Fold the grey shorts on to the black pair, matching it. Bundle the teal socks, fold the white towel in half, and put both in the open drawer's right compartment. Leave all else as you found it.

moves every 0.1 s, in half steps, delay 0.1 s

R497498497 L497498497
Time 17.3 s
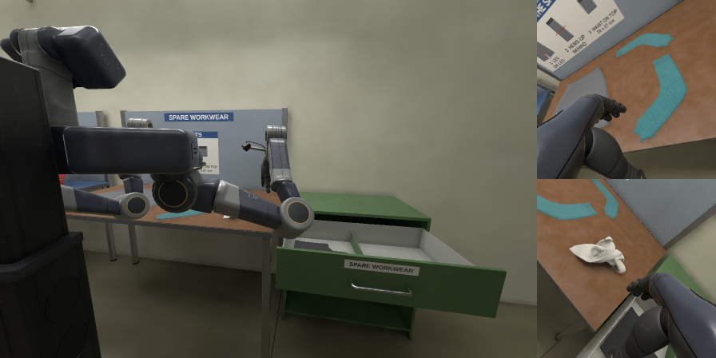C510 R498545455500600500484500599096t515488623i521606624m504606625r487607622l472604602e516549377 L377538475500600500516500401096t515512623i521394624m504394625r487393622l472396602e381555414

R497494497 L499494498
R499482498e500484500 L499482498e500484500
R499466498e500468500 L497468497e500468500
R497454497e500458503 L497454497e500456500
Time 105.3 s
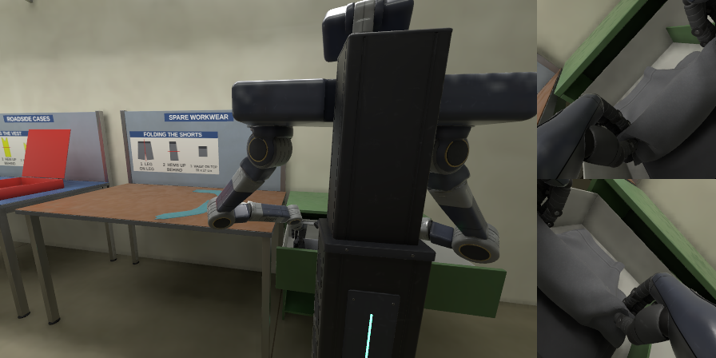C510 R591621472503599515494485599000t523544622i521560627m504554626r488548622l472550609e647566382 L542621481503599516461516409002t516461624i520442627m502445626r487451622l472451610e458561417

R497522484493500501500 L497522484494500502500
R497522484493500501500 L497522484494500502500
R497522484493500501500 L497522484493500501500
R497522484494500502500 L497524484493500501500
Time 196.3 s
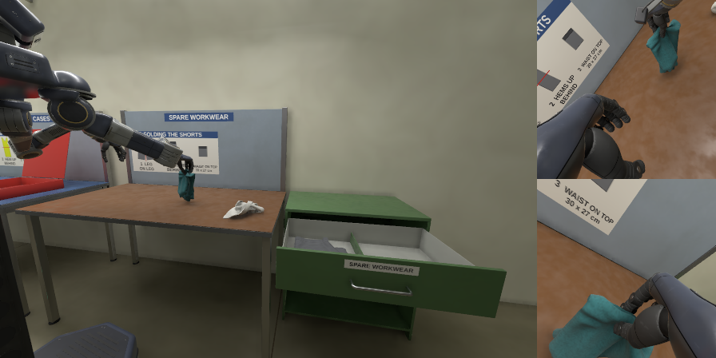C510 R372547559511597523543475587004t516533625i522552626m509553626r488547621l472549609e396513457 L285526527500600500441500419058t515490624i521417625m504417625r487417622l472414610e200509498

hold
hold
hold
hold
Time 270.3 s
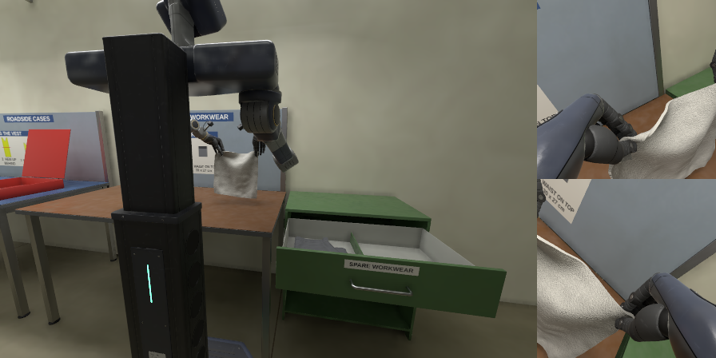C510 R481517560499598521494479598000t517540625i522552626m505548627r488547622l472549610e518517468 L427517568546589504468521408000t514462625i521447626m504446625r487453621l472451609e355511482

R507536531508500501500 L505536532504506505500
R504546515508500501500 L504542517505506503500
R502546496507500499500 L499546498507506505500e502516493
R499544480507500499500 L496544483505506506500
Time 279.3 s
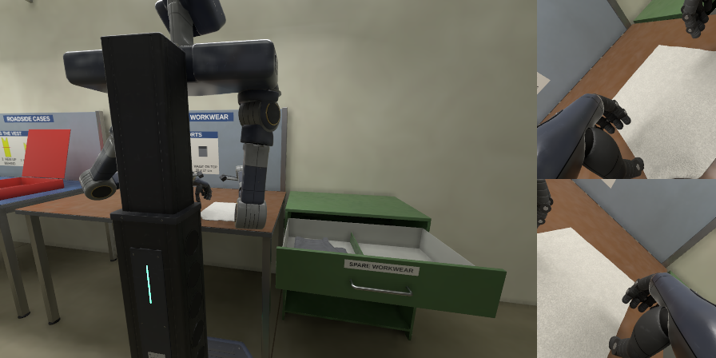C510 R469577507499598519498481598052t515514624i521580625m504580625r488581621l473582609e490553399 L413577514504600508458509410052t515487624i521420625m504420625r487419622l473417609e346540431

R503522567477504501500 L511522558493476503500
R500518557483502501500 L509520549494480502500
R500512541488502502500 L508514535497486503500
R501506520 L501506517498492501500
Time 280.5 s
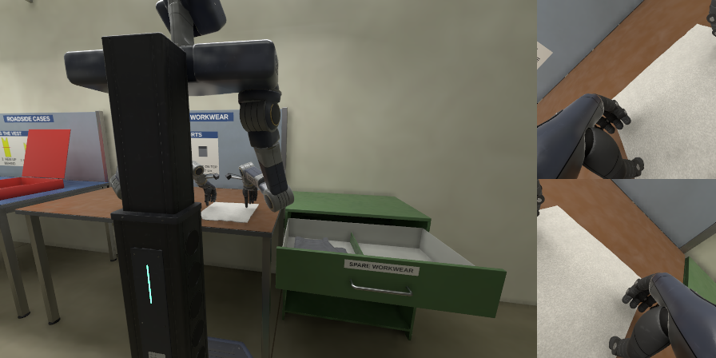C510 R471586523499600500503500600052t515514624i521580625m504580625r488581621l473582609e510549430 L416586529500600500480500402052t515487624i521420625m504420625r487419622l473417609e358544445

R500528497502502499500 L500530497e503504497
R502524499500502500500 L499524498e505504496
R500516497 L499516498e503502497
R500506497 Le502500499
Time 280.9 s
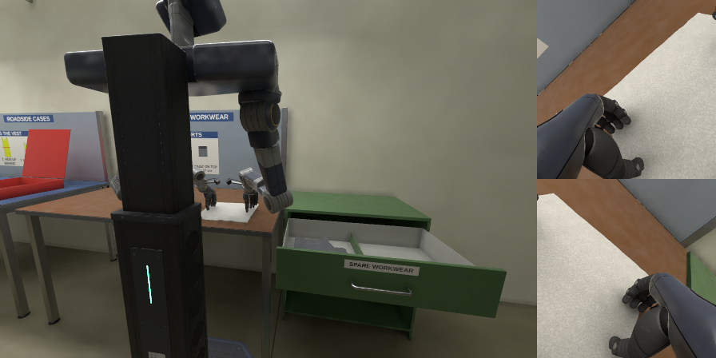C510 R471592523500600500505500600052t515514624i521580625m504580625r488581621l473582609e509550428 L416592529500600500482500402052t515487624i521420625m504420625r487419622l473417609e360545444

hold
hold
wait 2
R500500500 L502500499
R500504500 L502502499
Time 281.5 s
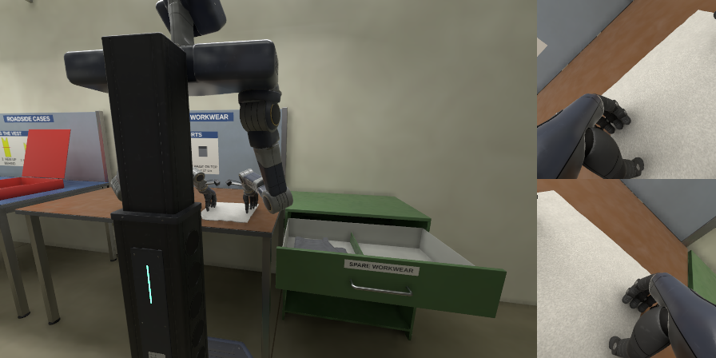C510 R471593523500600500505500600052t515514624i521580625m504580625r488581621l473582609e508550428 L416593529500600500482500402052t515487624i521420625m504420625r487419622l473417609e360545444

R500504497 L499504498
R500504497 L499506498
R500504497 L500506497
R502504499 L500506497
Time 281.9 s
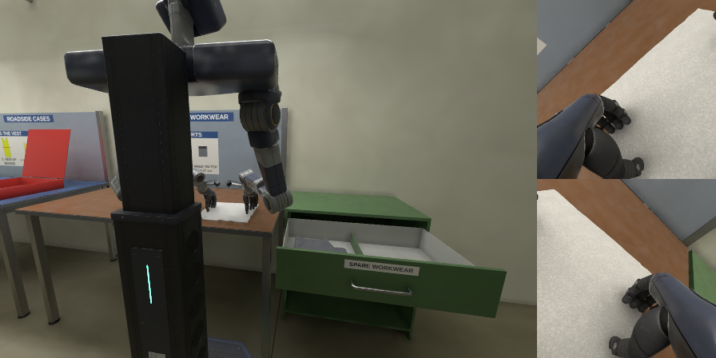C510 R471594523500600500505500600052t515514624i521580625m504580625r488581621l473582609e508550428 L416594530500600500482500402052t515487624i521420625m504420625r487419622l473417609e360545443

L500506497
R502504499
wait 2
Rt500505500i500496500m500496500r500496500l500495500 Lt500496500i500504500m500504500r500505500l500505500
R500504497t500506500i500495500r500495500 Lt500495500i500505500
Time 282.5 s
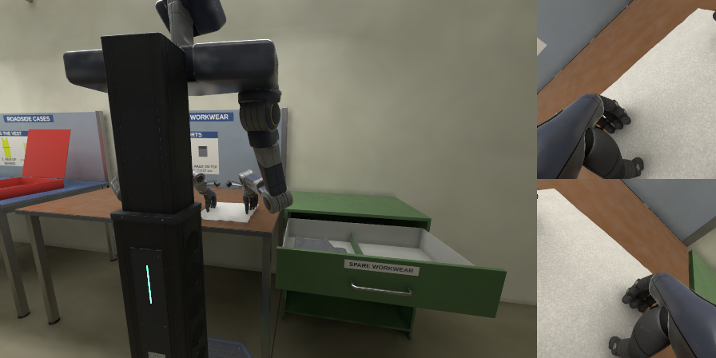C510 R471595523500600500505500600052t515513624i521580625m504580625r488581621l473582609e508550428 L416595529500600500482500402052t515486624i521420625m504420625r487420622l473417609e360545443

Rm500496500l500495500 Lm500505500r500505500l500505500
Rt500504500i500496500m500496500r500495500l500495500 L499506498t501495500i500505500m500504500r500506500l500505500
Rt500504500i500496500m500496500r500495500l500495500 Li500505500m500504500r500506500l500505500
Rt500504500i500496500m500496500l500495500 Lt500496500m500504500r500506500l500505500
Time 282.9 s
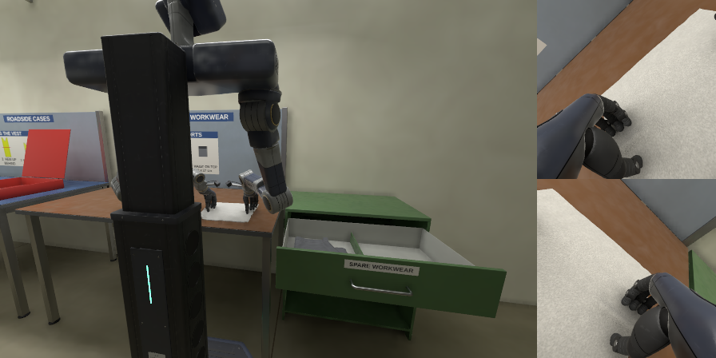C510 R471595523500600500505500600042t515518624i521575625m504575625r488574621l472575609e508550428 L416595530500600501482500402043t515483624i521425625m504425625r487427622l472425609e360545443

R500506497t500504500i500496500m500496500r500496500l500495500 Lt500496500i500504500m500504500r500506500l500505500
Rt500504500i500496500m500496501r500496500l500495500 Lt500496500i500504500m500504500r500506500l500505500
Rt500504500i500496500m500496501r500496500l500495500 Lt500495500i500504500m500504500r500506500l500505500
Rt500505500i500496500m500496500r500496500l500495500 Lt500495500i500504500m500504500r500506500l500505500
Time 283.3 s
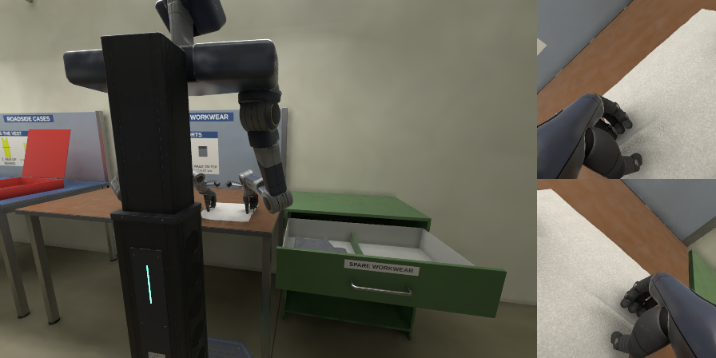C510 R471595523500600500505500600034t515521624i521570625m504570625r488569621l472569609e508550428 L416595530500600500481500402035t515480624i521429625m504430625r487435622l472431609e360545443

Rt500505500i500496500m500495500r500496500l500495500 Lt501495500i500504500m500504501r500506500l500505500
R500504497t500505500i500496500m500495500r500496500l500495500 Lt501495500i500504500m500504501r500506500l500505500
Rt500505500i500496500r500496500l500495500 L500506497t501494500i500504500m500504500r500506499l500505500
Rt500506500i500496500m500496500r500496500l500495500 Lt500494500i500504500m500505500r500506499l500505500
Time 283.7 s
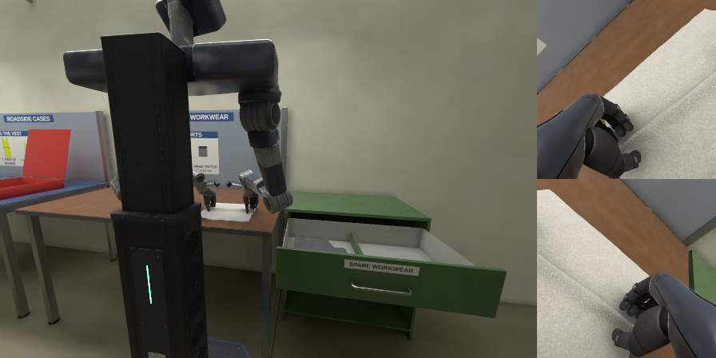C510 R471595523500600500505500600025t515525625i521566625m504565625r488564621l472562609e508550428 L416594530500600500481500402026t515476625i521434625m504434625r487442622l472437609e360545444

Rt500506500i500496500m500496500r500496500l500495500 Lt500494500i500504500m500505500r500506500l500505500
Rt500506499i500496500m500496500r500496500l500495500 Lt500494500i500504500m500505500r500505500l500505500
R500506500t500506499i500496500m500496500r500496500l500495500 Lt500494500i500504500m500505500r500505500l500505500
Rt500505500i500496500m500496500r500496500l501495500 Lt500493500i500504500m500505500r500505500l500505500
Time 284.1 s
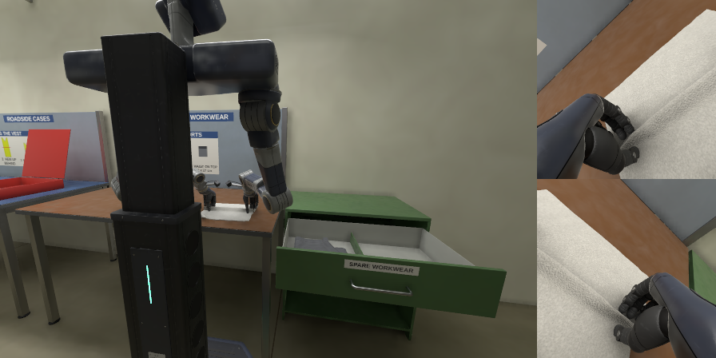C510 R471595523500600500505500600015t515531625i521561625m504561625r488560621l472557609e508550428 L416594529500600500482500402016t515470625i521438625m504440625r487449622l472443609e360545444

Ri500496500m500496500r500496500l501495500 L499504498t501493500i500504500m500505500l501505500
Rt500504500i500495500m500496500r500496500l500495500 L499506498t501493499i500504500m500505500l501505500
Rt500505500i500495500m500496501r500495500l500497500 Lt501493499i500505500m500505500
Rt501506500i500495500m500496501r500495500 Lt501492499i500505500m500505500
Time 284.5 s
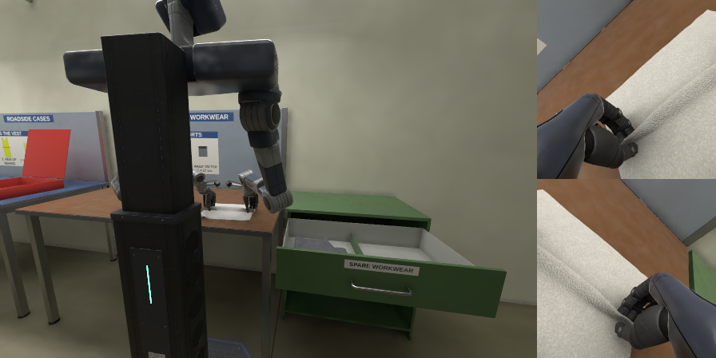C510 R471595524500600500505500600007t514535625i521557625m504556625r488555621l472550609e508550428 L416594530500600500481500402005t514464625i521443625m504445625r487453622l472449609e360545444

Rt501507499i500494499m500495500r500495500 Lt501497500i500505500m500506500
Rt501503499i500493499m500494500r500495500 Li500506499m500501499
Rm500498499 Li500507499
R501506494t502520494i499491497m500496498 L499506496t501487496i500505498m500504498
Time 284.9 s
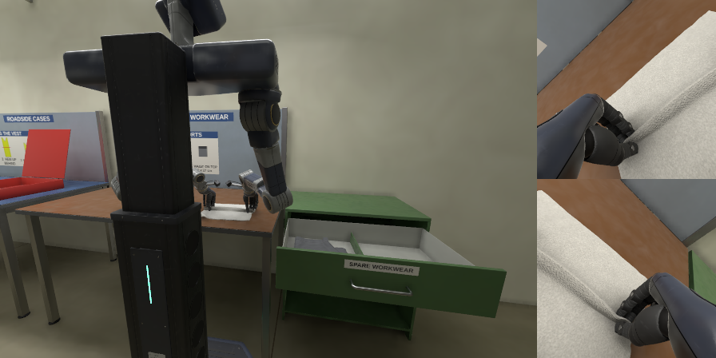C510 R471594524500600501505499600004t515534626i521553626m504552626r488548622l472549609e508550428 L416594530500600501481501402003t515465626i521447626m504447626r487453622l473451609e360545444

Rt504535486i498485493m501493496 Lt503473490i499512495m501509497
Rt506544478i498479489m501489494 L500506497t505461481i498518491m501512495
Lt506457477i497520489m501513493
Lt506457477i497521489m501513493
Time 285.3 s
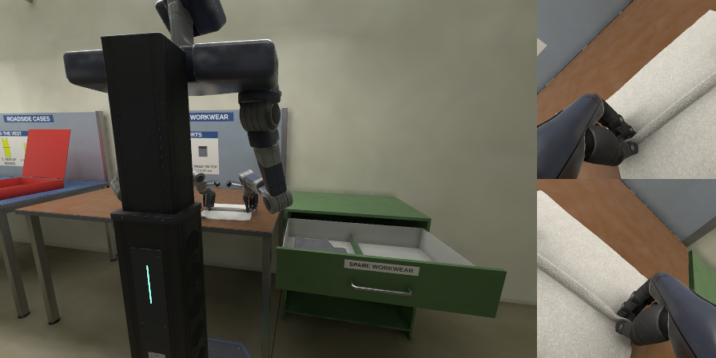C510 R471594523500600500505500600001t514537625i519553626m504552626r488547622l472549609e508550428 L416594530500600500481500402000t515464626i521449626m504449626r487453622l473451609e360545444

R502506499 L499508498
Rt506541478 Lt505459478m503512494
hold
R502508499
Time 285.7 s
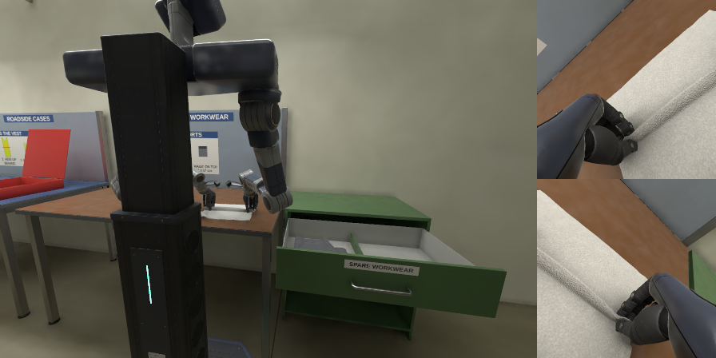C510 R471594523500600501505499600001t514537625i520554626m504552626r488547622l472549609e508550428 L416594529500600500481500402000t515461625i522447626m502451625r487454622l473451609e360545443

L499506498
R502506499
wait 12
R500496497 L500498500
R500484497 L500486497
R502470499m501488494 L500472497
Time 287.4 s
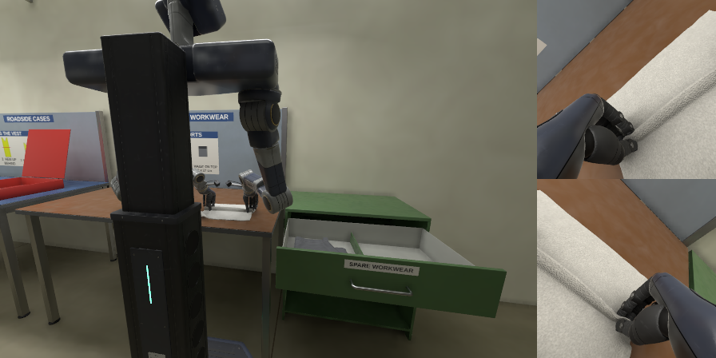C510 R471594523500600500505500600001t514537625i520554626m504552626r488547622l472549609e508550428 L416594529500600500482500402000t516461625i522447626m502451625r487454622l473451609e360545444

R502460499 L499460498
R500456497 L500456497
R500456497 L500456497
R500456497500502500500 L502456499
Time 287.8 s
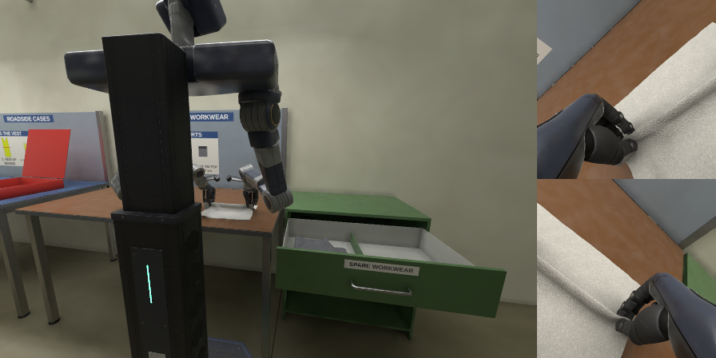C510 R471585523500600500505500600001t515537625i520554626m506552626r488547622l472549609e509549430 L416586529500600500482500402000t516461625i522447626m502451625r487454622l473451609e359544445

R499458498 L502458499e490488519
R499458498 L502458499e488486520
R500458497 L499458498e491488520
R500458497 L500458497e492488519
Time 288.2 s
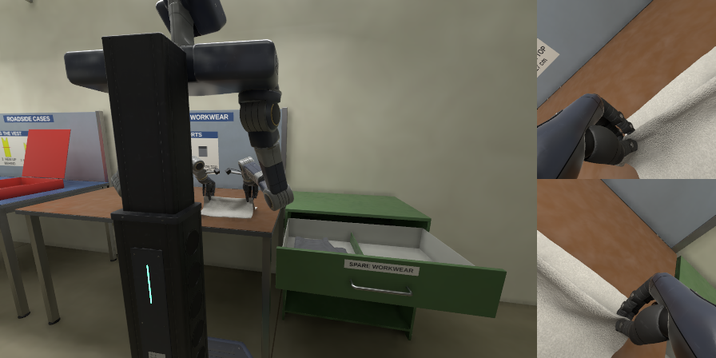C510 R471577523500600500506500600001t515537625i520554626m507552626r488547622l472549609e510548432 L416577530500600500482500402000t516461625i522447626m502451625r487454622l473451609e357542448

R500458497499502498500 L502458499
R502456499 L502458499500502500500
R500458497 L500458500
R500458497 L500456500
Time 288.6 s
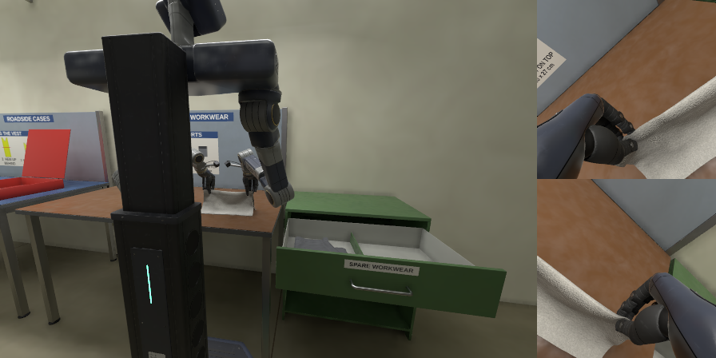C510 R471568523501600500507500600001t515537625i520554626m507552626r488547622l472549609e511546437 L416568530500600500481500402000t516461625i522447626m502451625r487454622l473451609e356540452

R500458497 L500458497
R500458497e509486526 L500458497
R500458497500502500500e510484528 L500458500
R502458496 L500458500
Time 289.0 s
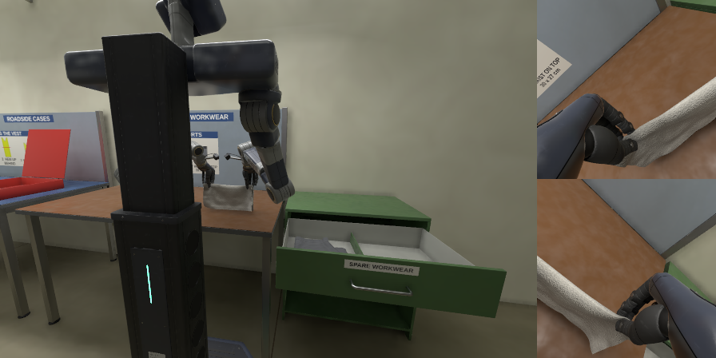C510 R471557523501600500508500600001t515537625i520554626m507553626r488547622l472549609e512543443 L416558530500600500481500402000t516461625i522447626m502451625r487454622l473451609e355536458

R499458496 L502458499
R500468497 L500466497e492480522
R500478497 L500478497500502500500
R500488497 L500490500
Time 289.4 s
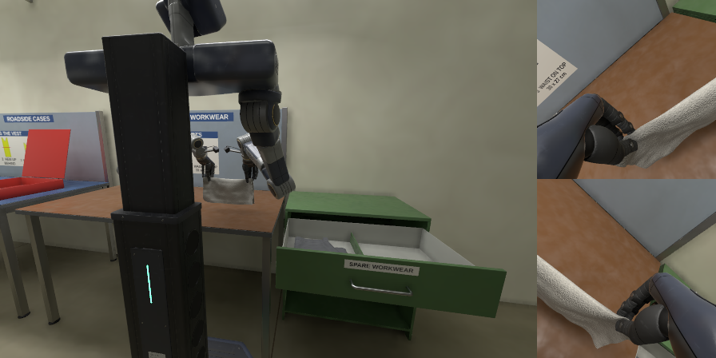C510 R471550523501600500508500600001t515537625i521554626m507553626r488547622l472549609e513541447 L416550530500600500481500402000t516461625i522447626m502451625r487454622l473451609e354533462

L502496499
hold
hold
hold
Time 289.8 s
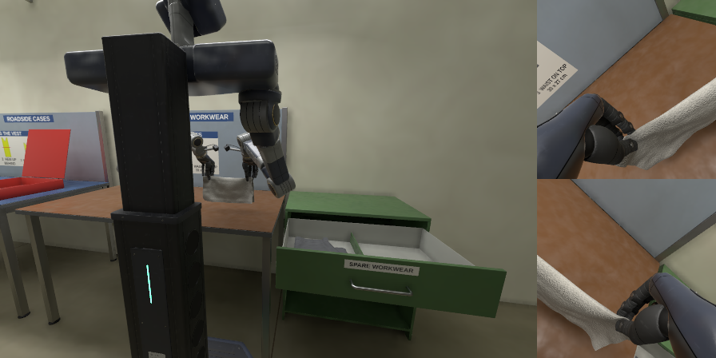C510 R471549523501600500508500600001t515537625i521554626m507553626r488547622l472549609e513540447 L416549530500600500480500402000t516461625i522447626m502451625r487454622l473451609e353532463

hold
hold
R502500496 L499500496
hold
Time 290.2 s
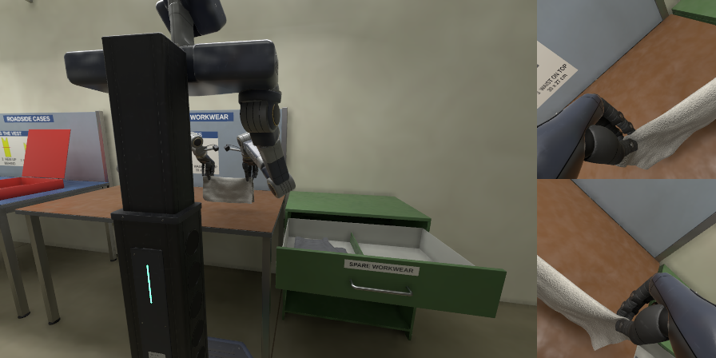C510 R471549523501600500508500600001t515537625i521554626m507553626r488547622l472549609e513540447 L416549530500600500480500402000t516461625i522447626m502451625r487454622l473451609e353532462

hold
hold
hold
hold
hold
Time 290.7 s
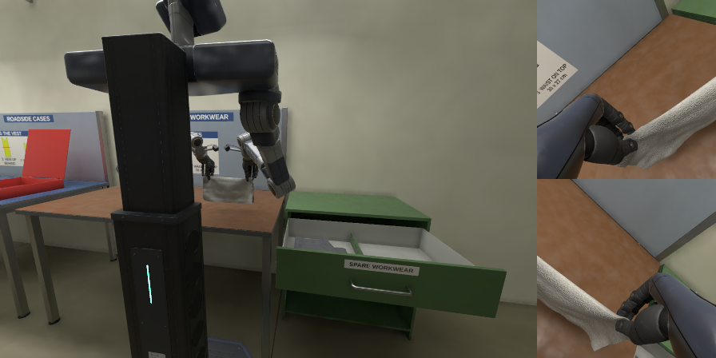C510 R471549522501600500508500600001t515537625i521554626m507553626r488547622l472549609e513540447 L416549530500600500480500402000t516461625i522447626m502451625r487454622l473451609e353532462

hold
B500498500
B500493500
L502498499 B499487500
B499481500
B499476499
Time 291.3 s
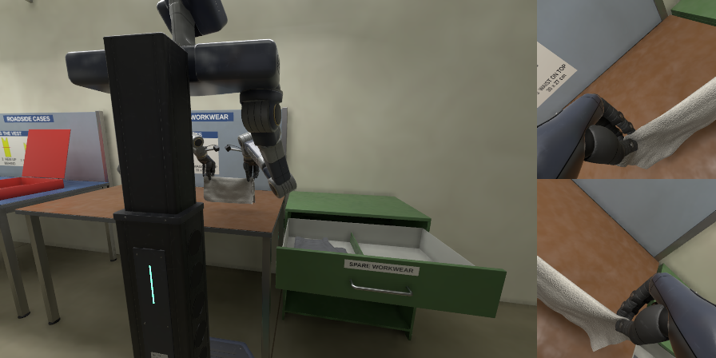C510 R473549522501600500508500600001t515537625i521554626m507553626r488547622l472549609e516540447 L418550530500600500480500402000t516461625i522447626m502451625r487454622l473451609e356532462

B499471499
B499467500
B499462500
B499458499
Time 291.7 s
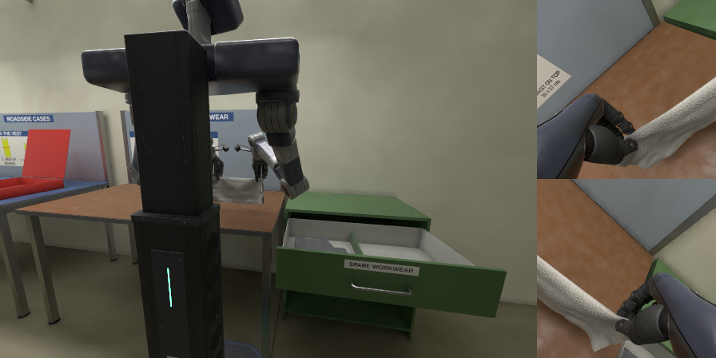C510 R488549519501600500508500600001t515537625i521554626m507553626r488547622l472549609e532540443 L433549527500600500480500402000t516461625i522447626m502451625r487454622l473451609e373532459

B498454499
B498449499
B498445499
B498442499
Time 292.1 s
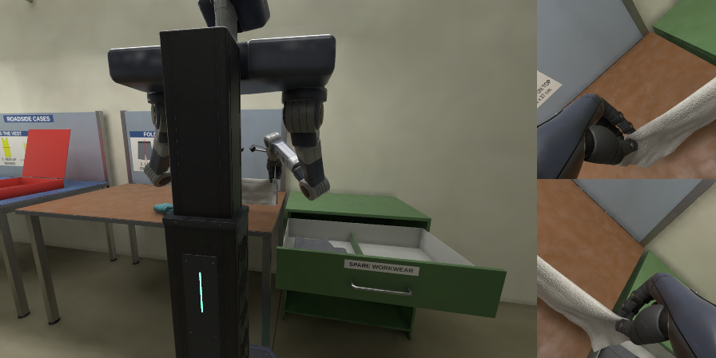C510 R510549515501600500509500600001t515537625i521554626m507553626r488547622l472549609e554540439 L455549523500600500480500402000t516461625i522447626m502451625r487454622l473451609e395532455

B498440499
B498437499
B498434499
B498432500
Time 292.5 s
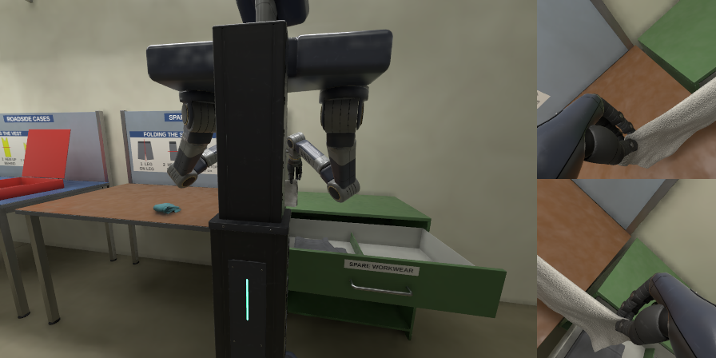C510 R533549511501600500509500600001t515537625i521554626m507553626r488547622l472549609e575540435 L479549519500600500479500402000t516461625i522447626m502451625r487454622l473451609e416532452

B497430499
B497429499
B497428499
B498427499
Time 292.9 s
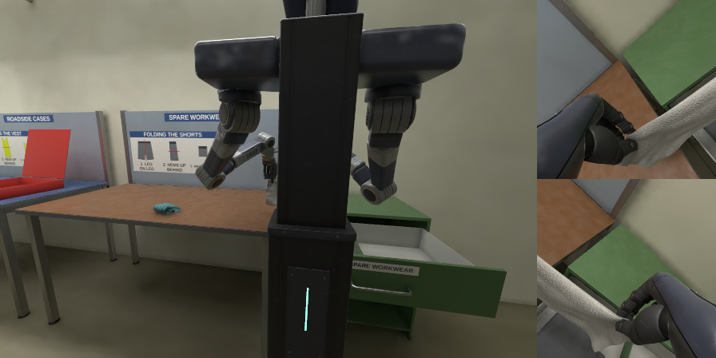C510 R568549504501600500509500600001t515537625i521554626m507553626r488547622l472549609e613540428 L514549513500600500479500402000t516461625i522447626m502451625r487454622l473451609e454532445

B498427499
B497428499
B497429499
B497429499
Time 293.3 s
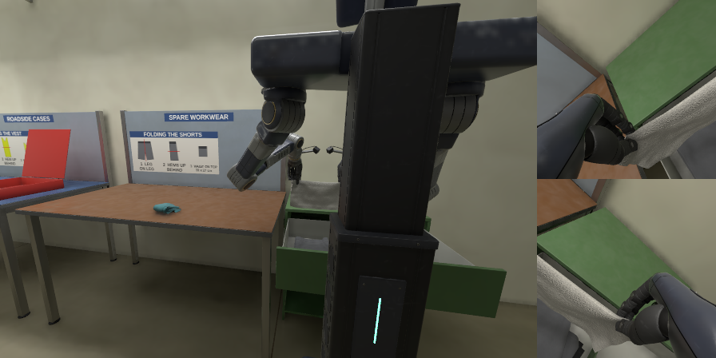C510 R601549498501600500509500600001t515537625i521554626m507553626r488547622l472549609e645540422 L546549507500600500479500402000t516461625i522447626m502451625r487454622l473451609e486532439

B498431499
B498433499
B498435499
B497437499
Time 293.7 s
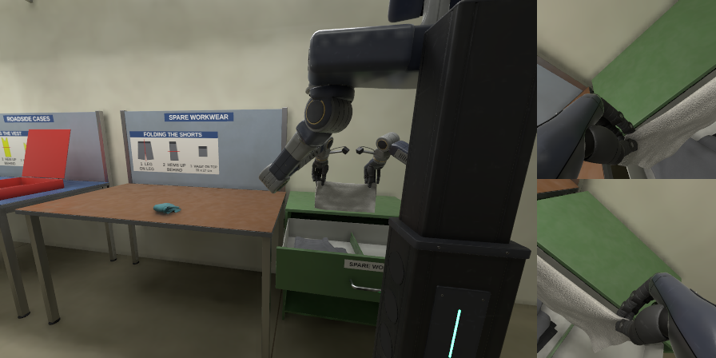C510 R628549493501600500510500600001t515537625i521554626m507553626r488547622l472549609e668540417 L573549502500600500478500402000t516461625i522447626m502451625r487454622l473451609e509532435

B498440499
B498443499
B498446499
B498450499
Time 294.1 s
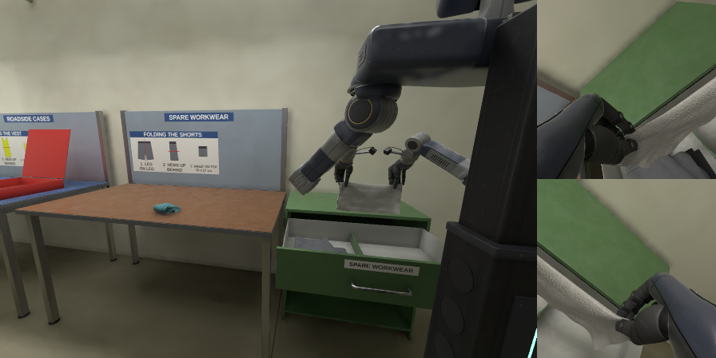C510 R658549487501600500510500599001t515537625i521554626m507553626r488547622l472549609e701540411 L603549496500600500478500402000t516461625i522447626m502451625r487454622l473451609e542532429

B499455500
B499459500
B498463499
B498468499
